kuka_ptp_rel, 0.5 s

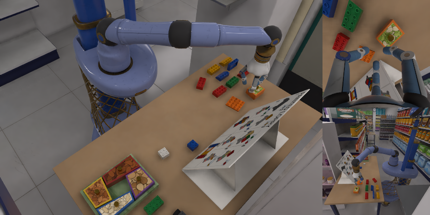R joints -23 69 62 56 123 -81 -126, 480 450 82, 0 0 -100, 96 29 0, 38, tips 0 -27 146, 23 13 146, -23 13 146. Torso joints 462. Base. Camera 923 -277 873, -53 32 -78, 52 86 0

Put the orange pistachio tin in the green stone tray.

PTP_REL {A1 -0.01, A2 0.08, A3 0.00, A4 -0.15, A5 0.01, A6 -0.03, A7 -0.12}
GRIP(38.0)
SET_base({forward 5.6, left 50.4, turn_left 0.02})
